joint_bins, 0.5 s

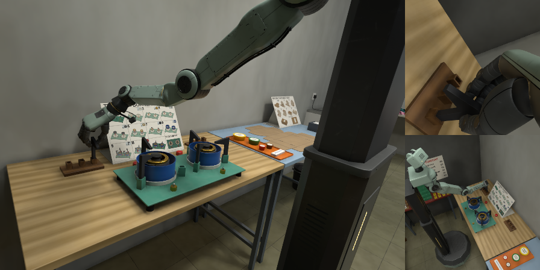R joints -15 42 39 39 -55 -98, 765 291 121, 40 2 -92, 1 100 2, 18, tips 20 38 149, 31 75 150, 8 75 150, -13 48 80. Torso joints 769. Base. Camera -247 589 503, 70 -65 -30, -66 -75 10

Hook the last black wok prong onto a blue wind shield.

128 128 128 128 128 128 19 128 132 128 128 124 128 128 124 127 128 128 128 128 128 128 128
